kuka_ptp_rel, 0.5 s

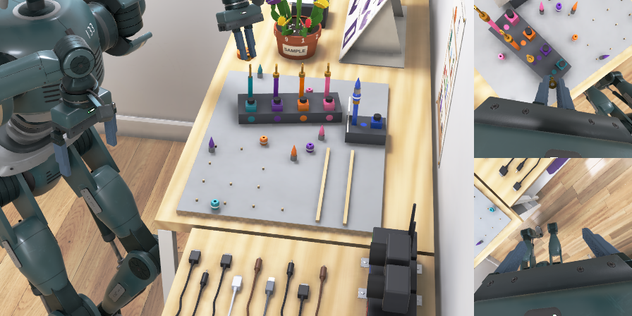R joints 128 50 -101 114 -60 97 -116, 368 -195 1089, 0 0 -100, 0 -100 0, 110. L joints 99 128 -85 129 -78 79 -19, 253 467 972, 39 -16 -91, -36 -93 1, 16. Torso joints 344. Base. Camera 1330 -985 1967, -49 64 -59, 80 60 -1

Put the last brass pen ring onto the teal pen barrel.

L: PTP_REL {A1 -0.51, A2 -1.89, A3 -0.69, A4 -0.29, A5 -0.85, A6 -1.27, A7 1.43}
L: GRIP(0.0)
